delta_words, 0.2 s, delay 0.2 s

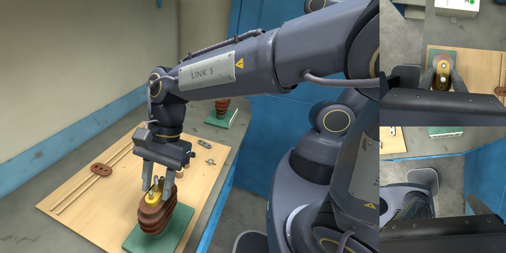R 394 246 723, 0 100 0, 42 0 91, 110. L -65 358 284, -15 94 -31, -90 0 43, 41. Base. Camera 534, 1 56 83, 100 -2 0

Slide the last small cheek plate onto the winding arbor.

R right 0 tipaway 0 L left 4 up 69 away 5 tipnear 1 cw 9 B500500500
